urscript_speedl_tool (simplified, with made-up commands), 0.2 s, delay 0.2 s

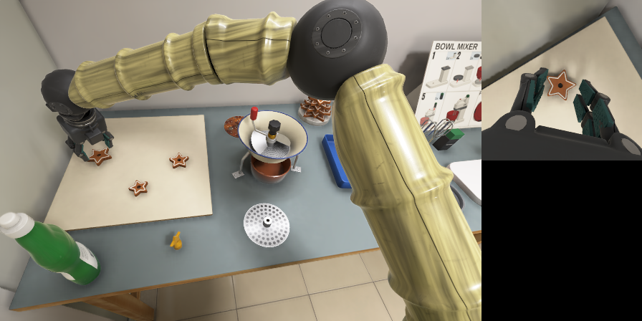R -384 488 443, -29 92 24, 64 0 77, 59. Base. Camera 555, 6 76 65, 100 -8 0

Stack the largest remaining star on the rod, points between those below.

speedl(in_tool([-0.029, 0.000, 0.066, 0.00, 0.00, 0.00]), a=5)
rq_move(121)
set_base([0.000, 0.000, 0.00])
